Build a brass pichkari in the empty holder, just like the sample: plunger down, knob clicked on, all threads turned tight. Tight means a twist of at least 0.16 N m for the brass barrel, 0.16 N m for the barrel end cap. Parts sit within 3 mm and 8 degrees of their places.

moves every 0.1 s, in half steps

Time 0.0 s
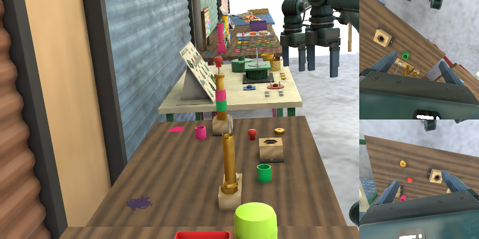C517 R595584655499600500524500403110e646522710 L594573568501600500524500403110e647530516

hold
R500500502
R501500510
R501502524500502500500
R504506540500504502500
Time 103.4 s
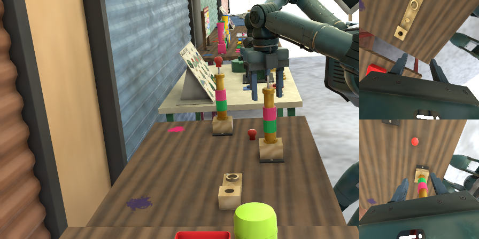C517 R560595651500600499596500527057e609519705 L549581544500600500599500517058e591546484

R489604557500446500500e474586560
R491608551500448500500e477588553
R491608549500450500500e483590547
R491608549500450502500e488586539
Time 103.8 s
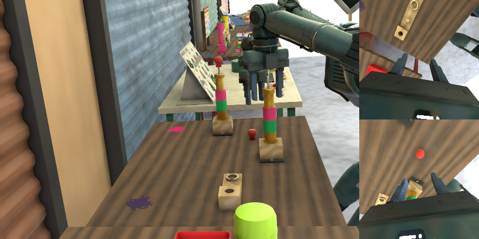C517 R558618663501600500579500562060e604537716 L549581544500600500599500517058e591546484

R491606547500452502500e496588538
R493598543500458500503
R496574528500474500500
R497548512500488502500e496534506
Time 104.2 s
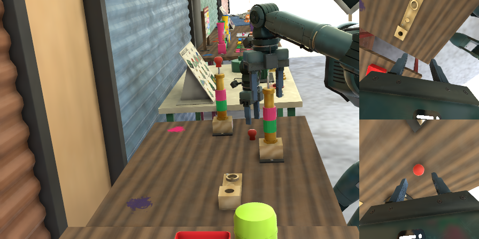C517 R557638672501600500557500582063e603552722 L549581544500600500599500517058e591546484

R498526502500496502500e498528506
R500512500e500518504
R500504500e502510504
R500500500500500500500
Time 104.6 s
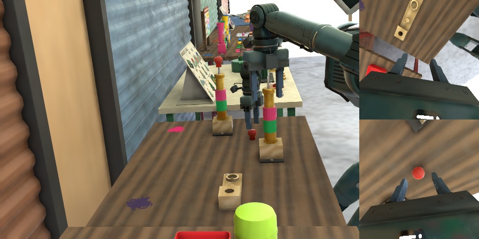C517 R557642673500600500556500583063e603557723 L549581544500600500599500517058e591546484

hold
hold
hold
R496516500
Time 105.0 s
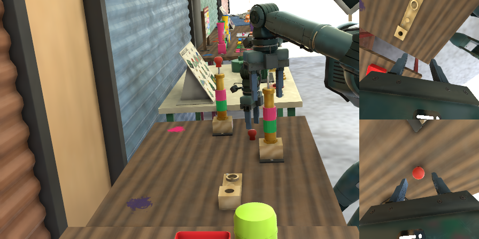C517 R557642673500600500556500583063e603557723 L549581544500600500599500517058e591546484

R494532502
R496540502
R498540500500500500482
R498534500
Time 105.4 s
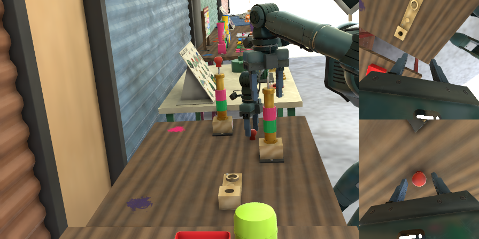C517 R556651673500600500556499583057e601561722 L549581544500600500599500517058e591546484

R500524498
R500510500
hold
hold
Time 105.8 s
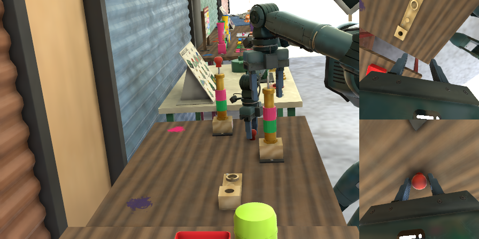C517 R556653673500600500556500583045e600562721 L549581544500600500599500517058e591546484

R500500500500500500479
hold
hold
hold
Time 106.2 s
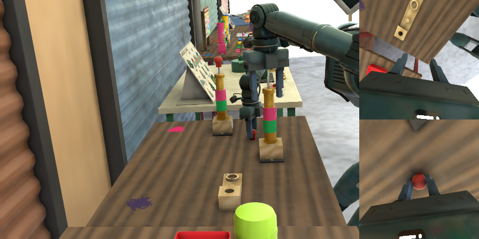C517 R556653673500600500556500583033e600562721 L549581544500600500599500517058e591546484

hold
hold
R500476498500500500490
R504448494
R515422477e514460505
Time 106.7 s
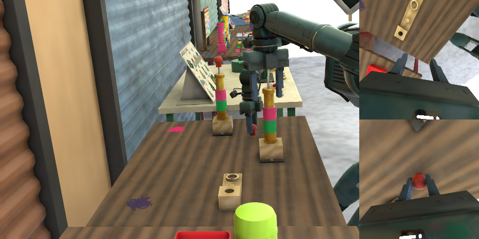C517 R556645672500600500556500583033e601560722 L549581544500600500599500517058e591546484

R528410460e510450497
R535400450e510446495
R537396446e505448488
R537394446e503446482
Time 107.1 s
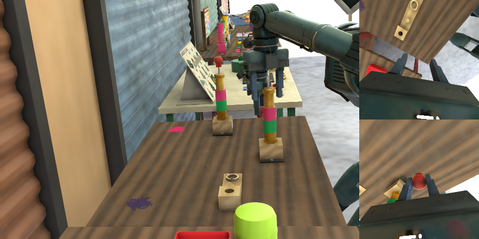C517 R564623661500600500556500583033e603549721 L549581544500600500599500517058e591546484

R537396446
R537396444
R537396444
R537394444
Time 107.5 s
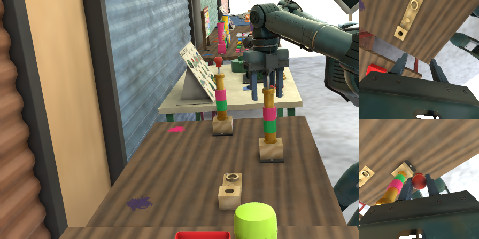C517 R571601649500600500556500583033e604537716 L549581544500600500599500517058e591546484

R535396442500500500500e504438460
R526398436
R516404427
R491426414500500498500
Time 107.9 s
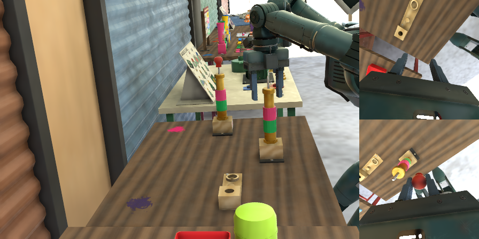C517 R576579634499600500556500583033e604525706 L549581544500600500599500517058e591546484

R470450408
R468482428
R480506459
R489512485
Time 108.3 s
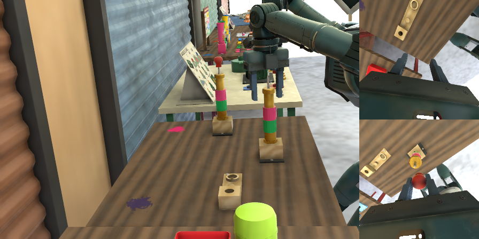C517 R571576621500600500556500583033e596521692 L549581544500600500599500517058e591546484

R496508494
hold
hold
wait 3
R486500507
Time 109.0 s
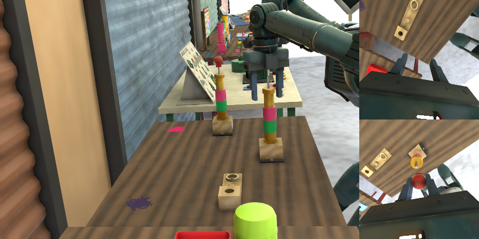C517 R571577621500600500556500583033e596521691 L549581544500600500599500517058e591546484

R475500514
R471502516
R475502516
R485504509
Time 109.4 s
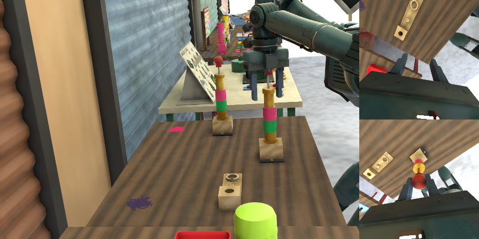C517 R565577624500600500556500583033e595523692 L549581544500600500599500517058e591546484

R494504502
R500510500
R502514500
hold
